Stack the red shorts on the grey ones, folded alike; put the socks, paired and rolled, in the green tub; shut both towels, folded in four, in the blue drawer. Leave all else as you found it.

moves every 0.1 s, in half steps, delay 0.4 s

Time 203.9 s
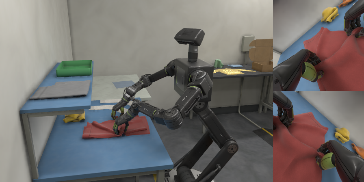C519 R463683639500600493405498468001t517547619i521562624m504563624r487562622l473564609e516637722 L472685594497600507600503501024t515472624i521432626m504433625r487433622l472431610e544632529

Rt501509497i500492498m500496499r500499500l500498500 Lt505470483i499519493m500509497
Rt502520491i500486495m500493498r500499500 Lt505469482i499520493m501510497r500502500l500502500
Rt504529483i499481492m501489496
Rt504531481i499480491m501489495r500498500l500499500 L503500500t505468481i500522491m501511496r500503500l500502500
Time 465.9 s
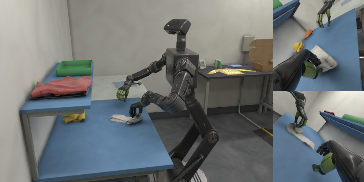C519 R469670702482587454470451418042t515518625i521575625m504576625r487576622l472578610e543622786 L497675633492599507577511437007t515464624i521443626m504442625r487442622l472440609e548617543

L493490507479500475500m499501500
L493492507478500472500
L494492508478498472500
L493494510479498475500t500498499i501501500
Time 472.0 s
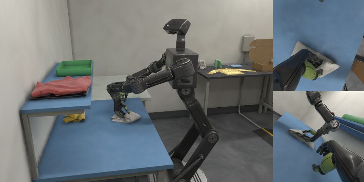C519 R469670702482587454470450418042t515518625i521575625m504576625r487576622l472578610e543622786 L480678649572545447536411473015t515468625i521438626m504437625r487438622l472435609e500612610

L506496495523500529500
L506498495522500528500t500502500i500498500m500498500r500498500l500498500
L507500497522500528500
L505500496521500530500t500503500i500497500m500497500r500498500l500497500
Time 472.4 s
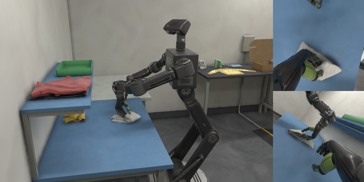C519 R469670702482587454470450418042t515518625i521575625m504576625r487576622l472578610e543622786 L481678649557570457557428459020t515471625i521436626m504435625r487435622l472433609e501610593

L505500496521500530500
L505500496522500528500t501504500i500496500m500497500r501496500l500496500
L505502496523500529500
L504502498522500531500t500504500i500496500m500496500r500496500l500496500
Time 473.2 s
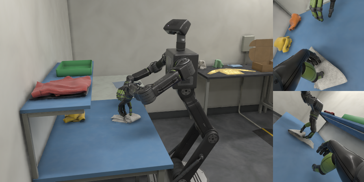C519 R469670702482587454470450418042t515518625i521575625m504576625r487576622l472578610e543622786 L481679649519597486578477442031t515476625i521430626m504430625r488429622l472427609e513615569

hold
L501498498503500502500
L501498498
hold
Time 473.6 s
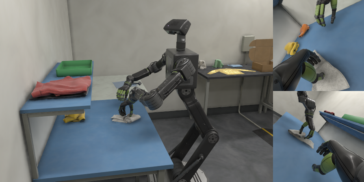C519 R469670702482587454470450418042t515518625i521575625m504576625r487576622l472578610e543622786 L480680650499600500580501440039t515480625i521426626m504426625r488425622l472423609e522620562

hold
R506498499 L506498499 B501500500
R511498498e502492504 L510498500 B504500500
R516498499e505490506 L516500499 B506500500
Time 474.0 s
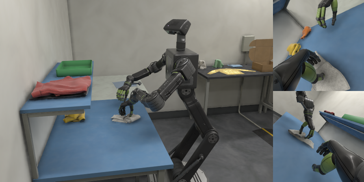C519 R469670702482587454470450418042t515518625i521575625m504576625r487576622l472578610e543622786 L479680650496600503580506440040t515481625i521426626m504426625r488425622l472423609e523621561

R517498500e509490509 L518500498 B508500500
R522498501 L521500498 B510499500
R527498500 L526498499e504500498 B512499500
R528498498 L529500501 B513500500
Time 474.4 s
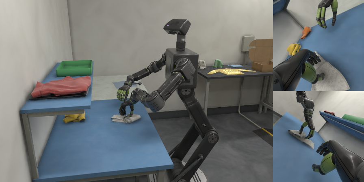C519 R470670702482587454471450418042t515518625i521575625m504576625r487576622l472578610e542621786 L480680651496600503580506440040t515481625i521426626m504426625r488425622l472423609e523621561

R530498499 L532498501 B514500500
R533498499 L533500499 B515499500
R534498500 L533500499 B516499501
R534498500 L533498502t501500500 B516499501
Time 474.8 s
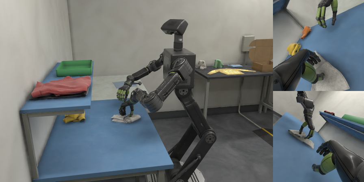C519 R469670702482587454470450418042t515518625i521575625m504576625r487576622l472578610e541619788 L480680650496600503580506441040t515481624i521426626m504426625r488425622l472423609e520621560

R533498499 L533498499t501500499 B515500500
R530496499 L532500501 B514500500
R530496499 L530500499 B513499500
R528498498 L527498500 B512499500
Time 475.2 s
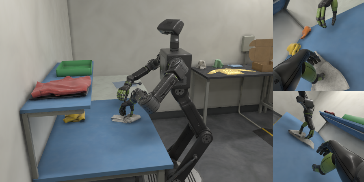C519 R470670702482587454470450418042t515518625i521575625m504576625r487576622l472578610e538616790 L480680650496600503580506441040t515481624i521426626m504426625r488425622l472423609e516623559

R523500499 L524498500 B511500500
R520498500 L520500500t501501501 B509500500
R516498499 L516500499 B507500500
R511498498 L511498498t500501501 B505500500
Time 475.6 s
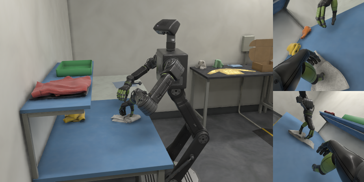C519 R470670702482587454470451418042t515518625i521575625m504576625r487576622l472578610e535613792 L480680650496600504580506441040t515481623i521426626m504426625r488425622l472423609e513625558

Le497496500
hold
R503498500 L503498500
hold
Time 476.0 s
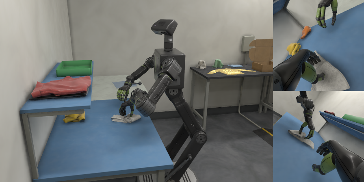C519 R469670702482587454470450418042t515518625i521575625m504576625r487576622l472578610e534612793 L480680650496600504580506441040t516481624i521426626m504426625r488425622l472423609e510626557

hold
R501498498
hold
Lt499500500
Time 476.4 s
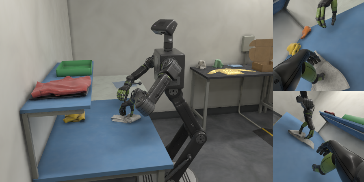C519 R470670702482587454470450418042t515518625i521575625m504576625r487576622l472578610e533612793 L480680650496600503580505441040t515481624i521426626m504426625r488425622l472423609e509626557

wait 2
L501494498i500499500m500499500
L505476496504496505500
L511462491506494509500t500501500i500498500r500499500l500499500
L526468484508496513500
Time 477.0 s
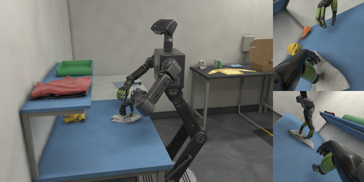C519 R470670702482587454470450418042t515518625i521575625m504576625r487576622l472578610e533612793 L480680650496600503580505441040t515481624i521426626m504426625r488425622l472423609e509626557

L535482479509498514500t500502500m500499500
L545494471509498514500
L548500471509500514500
L539512476509500514500
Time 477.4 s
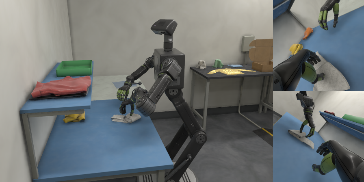C519 R469670702482587454470450418042t515518625i521575625m504576625r487576622l472578610e533612793 L481677650493600505581508442041t515481624i521425626m504425625r488425622l472423609e511626556

L526526484508500513500
L514540491506500509500e533506492
L506544495505500506500t501498500i500502500r500502500l501502500e521508498
L505530496505500506500t501491499i500505499m501502500
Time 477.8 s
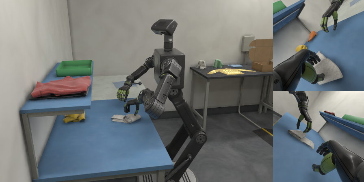C519 R470670702482587454470450418042t515518625i521575625m504576625r487576622l472578610e533612793 L488673645483598511581521445044t514483624i521424626m504424625r488424622l472422609e524626548

L505512496504500505500t500495500i500505500m500505500r500505500l500504500
L505502496504500505500t501491499i500505499m500503500r500506500l500506500
L505500496504500505500t502477494i499513497m500508498r500506500l500506500
L504500498504500508500t504462484i499522493m501512496r500506499l500506500
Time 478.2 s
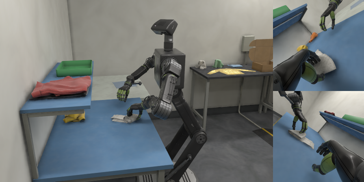C519 R470670702482587454470450418042t515518625i521575625m504576625r487576622l472578610e533612793 L493681642474595517578531446044t515483624i521424626m504424625r488424622l472422609e532627546

L502500497506500509500t504463483i499522493m501513496l500504500
L502500497506500509500i500518494m500511497r500505500l500505500
L502502497506500509500t503477488r500505500l500504500
L502502497507500510500t503476487i500521493m500509498r500505500l500505500
